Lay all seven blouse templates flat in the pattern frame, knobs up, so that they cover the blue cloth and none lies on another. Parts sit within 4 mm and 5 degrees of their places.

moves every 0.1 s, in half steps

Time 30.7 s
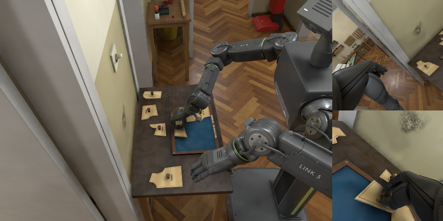C547 R501744445500600500400500509008t513529604i520550606m506550606r492534554l482533549e558687511 L523661336500600500600500496081t513510603i518411604m503410605r489410602l476412586e607628292

R501500504
hold
hold
hold
R507500502501498506500
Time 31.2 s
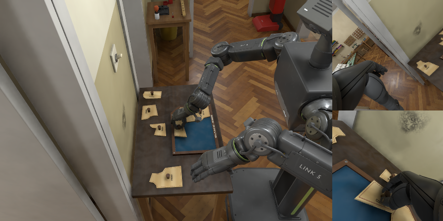C547 R501744446500600500400500509008t513529604i520550606m506550606r492534554l482533549e558687511 L523661336500600500600500496081t513510603i518411604m503410605r489410602l476412586e607628292

R511502501504496509500
R511506501
R506510501
R502512501
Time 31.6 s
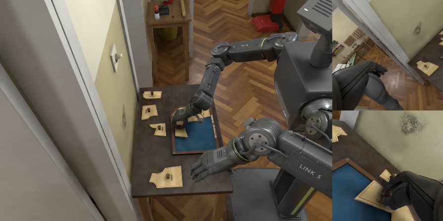C547 R502745446496600502400496507008t513529604i520550606m506550606r492534554l482533549e559688511 L523661336500600500600500496081t513510603i518411604m503410605r489410602l476412586e607628292

R500512502
R497508505
R494504510
R496504509
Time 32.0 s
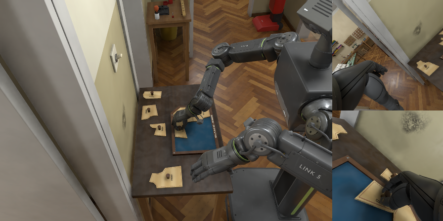C547 R501747446496600502400496507008t513529604i520550606m506550606r492534554l482533549e559688511 L523661336500600500600500496081t513510603i518411604m503410605r489410602l476412586e607628292

hold
R500502502
hold
hold
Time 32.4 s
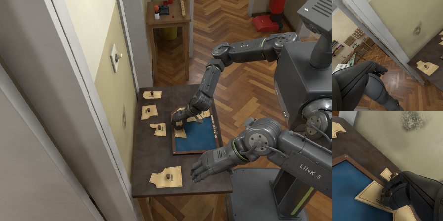C547 R501747447496600502400496507009t513528605i520549605m506550605r492534554l482533549e559688511 L523661336500600500600500496081t513510603i518411604m503410605r489410602l476412586e607628292

R502500501t500503500i500499500r500500499
R502502501t500501500m500499500r500500499
Rt500499500i500501500m500501500r500500501
Ri500502500m500502500r500500501
R502498501t500498500i500503500m500503500
R502494501t500497500i500503500m500503500
